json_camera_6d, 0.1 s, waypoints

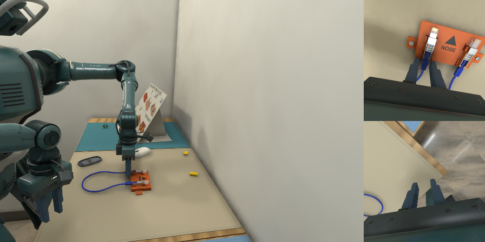R -328 230 589, -6 95 31, -39 26 -88, 28. L -213 198 928, -8 95 30, 23 31 -92, 24. Base. Camera 508, 7 -95 -30
{"right": {"position": [-0.328, 0.230, 0.589], "rotation": [0.920, 0.172, -0.352, -0.387, 0.260, -0.885], "gripper": 0.028}, "left": {"position": [-0.213, 0.198, 0.928], "rotation": [0.970, 0.000, 0.243, 0.230, 0.312, -0.922], "gripper": 0.024}, "base": [0.000, 0.000, 0.000]}

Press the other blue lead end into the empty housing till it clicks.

{"right": {"position": [-0.328, 0.230, 0.588], "rotation": [0.921, 0.173, -0.349, -0.385, 0.259, -0.886], "gripper": 0.028}, "left": {"position": [-0.213, 0.192, 0.927], "rotation": [0.973, 0.005, 0.232, 0.219, 0.311, -0.925], "gripper": 0.025}, "base": [0.000, 0.000, 0.000]}
